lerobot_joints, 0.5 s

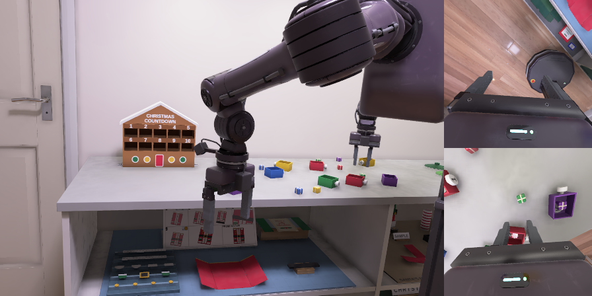R joints 84 98 -111 115 -64 -10 -7, 291 -448 75, 0 0 -100, -93 -36 0, 36. L joints -50 73 27 123 -76 -22 110, 271 388 72, 0 0 -100, 0 -100 0, 110. Torso joints 768. Base. Camera -180 930 372, 65 -73 -20, -74 -67 6
{"right_j1.pos": 83.7, "right_j2.pos": 98.3, "right_j3.pos": -111.3, "right_j4.pos": 114.7, "right_j5.pos": -64.4, "right_j6.pos": -10.3, "right_j7.pos": -7.2, "right_grip.pos": 33, "left_j1.pos": -50.1, "left_j2.pos": 73.1, "left_j3.pos": 27.4, "left_j4.pos": 123.3, "left_j5.pos": -75.6, "left_j6.pos": -21.9, "left_j7.pos": 109.6, "left_grip.pos": 100, "t1.pos": 767.5, "forward.pos": 0.0, "left.pos": 0.0, "turn_left.pos": 0.0}

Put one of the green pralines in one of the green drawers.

{"right_j1.pos": 81.3, "right_j2.pos": 98.1, "right_j3.pos": -110.0, "right_j4.pos": 105.7, "right_j5.pos": -61.9, "right_j6.pos": -6.5, "right_j7.pos": -28.6, "right_grip.pos": 33, "left_j1.pos": -50.2, "left_j2.pos": 73.0, "left_j3.pos": 27.5, "left_j4.pos": 123.3, "left_j5.pos": -75.6, "left_j6.pos": -22.0, "left_j7.pos": 109.6, "left_grip.pos": 100, "t1.pos": 767.4, "forward.pos": 0.0, "left.pos": 0.0, "turn_left.pos": 0.0}
